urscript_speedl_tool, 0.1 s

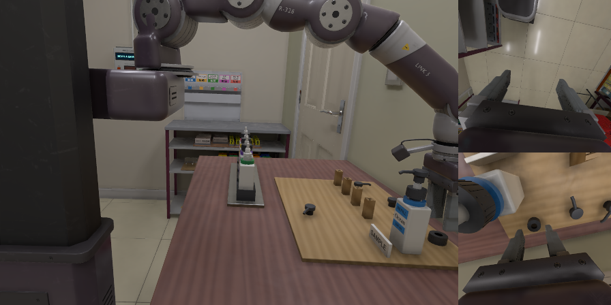R 431 249 507, 8 100 -1, 9 0 100, 44. L -567 37 990, 0 100 0, -100 0 -1, 94. Base. Camera 310, 1 25 97, 100 -4 0

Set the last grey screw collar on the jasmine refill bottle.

speedl(in_tool([0.004, 0.000, 0.051, 0.00, 0.00, 0.00]), a=5) # right
rq_move(137) # right
speedl(in_tool([0.000, 0.000, 0.000, 0.00, 0.00, 0.00]), a=5) # left
rq_move(0) # left
set_base([0.000, 0.000, 0.00])
